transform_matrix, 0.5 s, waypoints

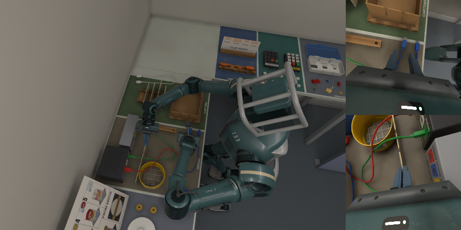R 521 29 53, 2 58 -81, 100 -4 0, 2. L 300 -48 74, -5 -63 -78, -100 8 0, 30. Base. Camera 354 507 1221, 4 -50 -87, -99 -15 4
right matrix: 0.034 0.999 0.019 0.521 0.812 -0.039 0.582 0.029 0.583 -0.004 -0.813 0.053; gripper: 0.002
left matrix: -0.064 -0.997 -0.048 0.300 -0.776 0.080 -0.625 -0.048 0.627 -0.003 -0.779 0.074; gripper: 0.030
base: 0.000 0.000 0.000

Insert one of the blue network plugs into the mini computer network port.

right matrix: 0.034 0.999 0.020 0.521 0.812 -0.039 0.582 0.029 0.582 -0.004 -0.813 0.053; gripper: 0.000
left matrix: -0.133 -0.985 -0.107 0.296 -0.770 0.170 -0.614 -0.099 0.624 0.001 -0.782 0.017
